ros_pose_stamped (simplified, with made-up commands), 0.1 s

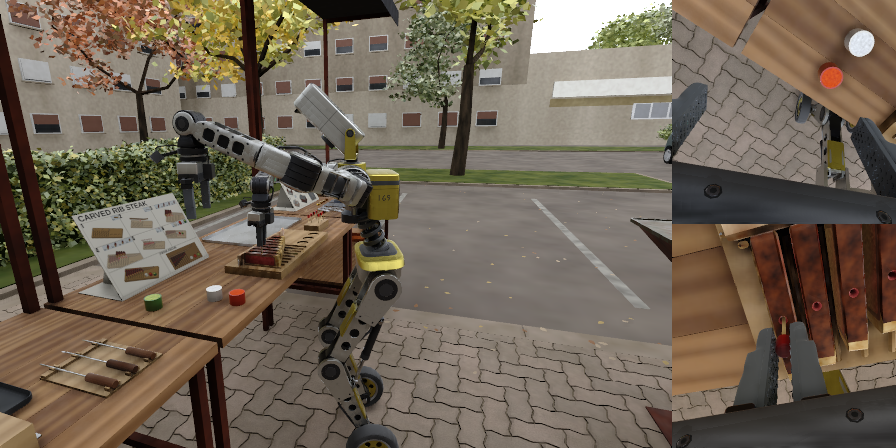R 375 66 117, 5 -1 -100, -33 -94 -1, 11. L 464 419 322, 0 0 -100, 0 -100 0, 110. Base. Camera 152 1340 518, -4 -97 -26, -100 4 -1
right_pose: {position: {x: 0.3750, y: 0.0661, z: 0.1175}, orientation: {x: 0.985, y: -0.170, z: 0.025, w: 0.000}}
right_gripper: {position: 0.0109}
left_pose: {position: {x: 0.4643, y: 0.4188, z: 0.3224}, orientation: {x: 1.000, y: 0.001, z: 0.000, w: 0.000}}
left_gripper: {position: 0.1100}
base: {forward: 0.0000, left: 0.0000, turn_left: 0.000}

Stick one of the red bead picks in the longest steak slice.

right_pose: {position: {x: 0.3751, y: 0.0660, z: 0.1177}, orientation: {x: 0.985, y: -0.170, z: 0.025, w: 0.000}}
right_gripper: {position: 0.0218}
